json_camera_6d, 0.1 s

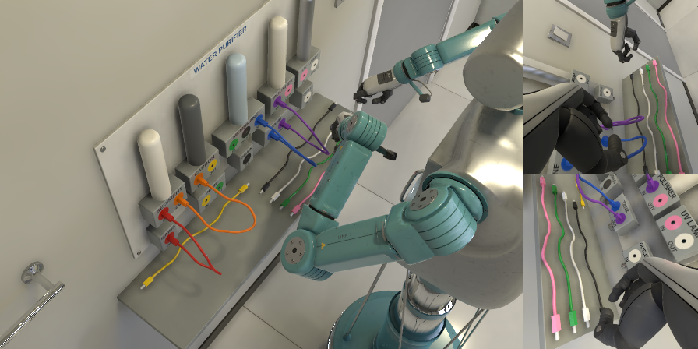R 307 -208 1706, -11 40 91, -99 -1 -12, 5, tips 18 32 106, 18 62 107, 6 44 74. L 176 -69 1431, -31 52 80, -8 82 -57, 6, tips 18 -32 107, 18 -62 108, 7 -44 74. Base. Camera 2273, 0 -58 -81
{"right": {"position": [0.307, -0.208, 1.706], "rotation": [0.038, 0.919, -0.394, -0.993, -0.010, -0.118], "gripper": 0.005, "thumb": [0.018, 0.032, 0.106], "index": [0.018, 0.062, 0.107], "middle": [0.006, 0.044, 0.074]}, "left": {"position": [0.176, -0.069, 1.431], "rotation": [0.948, 0.241, 0.208, -0.084, 0.818, -0.569], "gripper": 0.006, "thumb": [0.018, -0.032, 0.107], "index": [0.018, -0.062, 0.108], "middle": [0.007, -0.044, 0.074]}, "base": [0.000, 0.000, 0.000]}

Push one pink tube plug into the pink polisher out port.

{"right": {"position": [0.318, -0.199, 1.715], "rotation": [-0.077, 0.917, -0.392, -0.995, -0.098, -0.033], "gripper": 0.006, "thumb": [0.018, 0.032, 0.106], "index": [0.018, 0.062, 0.108], "middle": [0.006, 0.044, 0.074]}, "left": {"position": [0.181, -0.039, 1.437], "rotation": [0.951, 0.115, 0.288, 0.073, 0.819, -0.569], "gripper": 0.005, "thumb": [0.018, -0.032, 0.106], "index": [0.018, -0.062, 0.107], "middle": [0.007, -0.044, 0.075]}, "base": [0.000, 0.000, 0.000]}
